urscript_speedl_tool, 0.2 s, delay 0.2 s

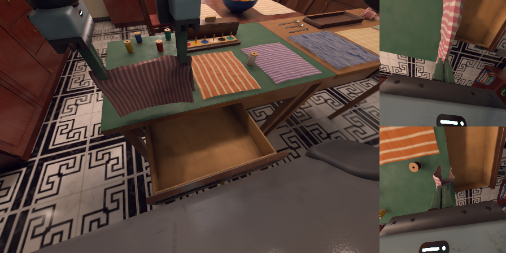R -20 178 330, 0 100 0, 30 0 -95, 2. L -205 182 266, 0 100 0, 30 0 -95, 2. Base. Camera 1132, 0 84 54, 100 0 0

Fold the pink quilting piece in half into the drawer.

speedl(in_tool([0.000, 0.000, 0.000, 0.00, 0.00, 0.00]), a=5) # right
rq_move(252) # right
speedl(in_tool([0.000, 0.000, 0.000, 0.00, 0.00, 0.00]), a=5) # left
rq_move(253) # left
set_base([-0.053, -0.148, 0.00])
